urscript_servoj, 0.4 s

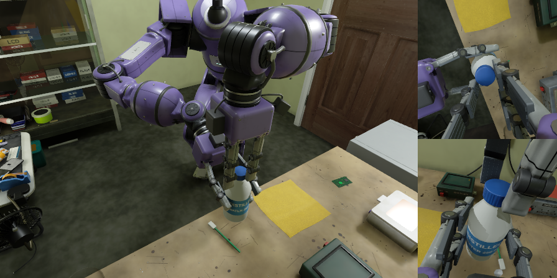R joints 114 46 -73 96 -162 40 -114, 805 175 105, 72 59 -37, 64 -77 0, 58. L joints 142 55 -85 55 101 -96 -20, 812 163 191, 0 0 -100, 78 63 0, 30. Torso joints 125. Camera 1198 192 549, -79 -17 -59, -22 98 1
servoj([1.9815, 0.7942, -1.2670, 1.6674, -2.8212, 0.6902, -1.9837]) # right
rq_move(140) # right
servoj([2.4823, 0.9675, -1.4894, 0.9577, 1.7641, -1.6785, -0.3519]) # left
rq_move(194) # left
set_torso([0.125])

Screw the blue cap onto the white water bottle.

servoj([1.9843, 0.7959, -1.2666, 1.6688, -2.8149, 0.6897, -1.9848]) # right
rq_move(159) # right
servoj([2.4704, 0.9947, -1.4658, 1.0264, 1.7565, -1.6875, -1.1285]) # left
rq_move(213) # left
